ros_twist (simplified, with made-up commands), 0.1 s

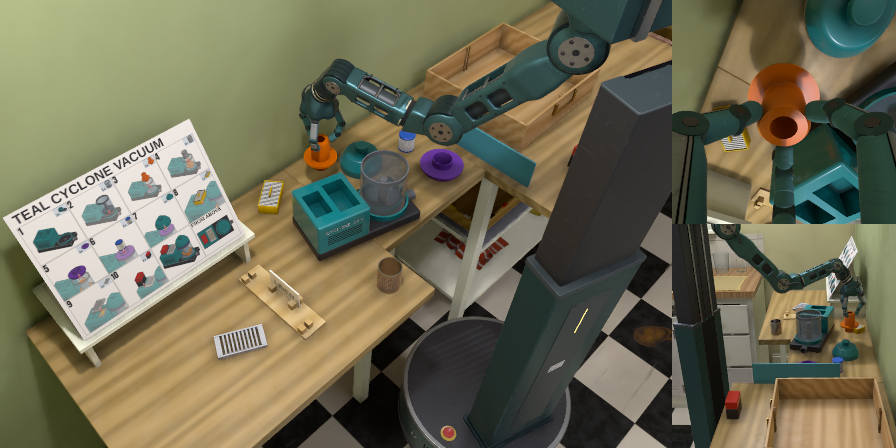R 515 332 1010, 1 0 -100, -94 -33 -1, 44, tips 0 -31 152, 26 15 152, -26 15 152. Base. Camera -628 832 2096, 59 -28 -75, -43 -90 0

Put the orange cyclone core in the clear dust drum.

twist: {linear: {x: -0.055, y: -0.033, z: 0.206}, angular: {x: 0.00, y: 0.00, z: 0.00}}
gripper: {position: 0.029}
thumb: {thumb_x: 0.000, thumb_y: 0.000, thumb_z: 0.000}
index: {index_x: 0.000, index_y: 0.000, index_z: 0.000}
middle: {middle_x: 0.000, middle_y: 0.000, middle_z: 0.000}
cmd_vel: {linear: {x: 0.000, y: 0.000}, angular: {z: 0.00}}
